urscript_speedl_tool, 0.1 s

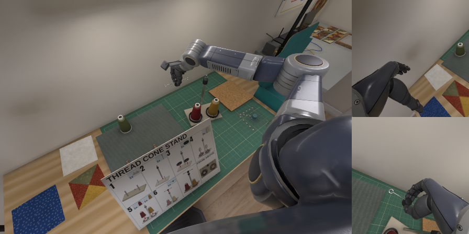R 6 494 569, 0 100 0, -40 0 92, 15, tips 15 29 124, 24 60 126, 6 58 125, -10 43 56, -22 42 51. L -509 365 157, 0 100 0, 39 0 -92, 96, tips 15 12 123, 21 -106 124, 4 -106 125, -13 -107 122, -28 -104 102. Base. Head -23 54. Camera 736, 0 81 58, 100 0 0

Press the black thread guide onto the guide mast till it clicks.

speedl(in_tool([-0.176, -0.046, -0.138, 0.02, 0.01, 0.12]), a=5) # right
rq_move(253) # right
set_thumb([0.000, 0.000, 0.000]) # right
set_index([0.000, 0.000, 0.000]) # right
set_middle([0.000, 0.000, 0.000]) # right
set_ring([0.000, 0.000, 0.000]) # right
set_little([0.000, 0.000, 0.000]) # right
speedl(in_tool([0.000, 0.000, 0.000, 0.00, 0.00, 0.00]), a=5) # left
rq_move(0) # left
set_thumb([0.000, 0.000, 0.000]) # left
set_index([0.000, 0.000, 0.000]) # left
set_middle([0.000, 0.000, 0.000]) # left
set_ring([0.000, 0.000, 0.000]) # left
set_little([0.000, 0.000, 0.000]) # left
set_base([0.000, 0.000, 0.00])
set_head([0.00, 0.00])
